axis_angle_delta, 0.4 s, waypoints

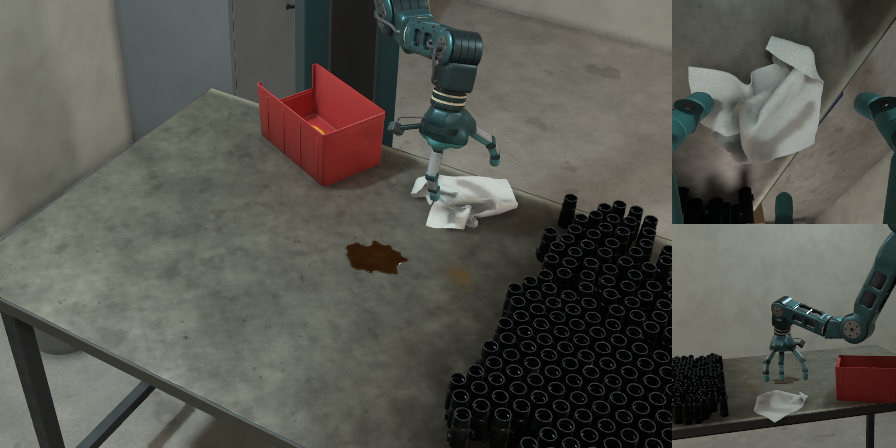R 480 37 91, -21 29 -93, -63 69 35, 132, tips 0 -75 152, 64 37 153, -64 37 152. Camera 1750 -554 1053, -75 22 -63, 26 97 2

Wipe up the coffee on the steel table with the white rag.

position: 0.4 1.0 -1.2; rotation: 0.16 -0.62 -0.77 16.8; gripper: 13.3; thumb: 0.0 0.0 0.0; index: 0.1 0.0 0.0; middle: -0.1 0.0 0.0
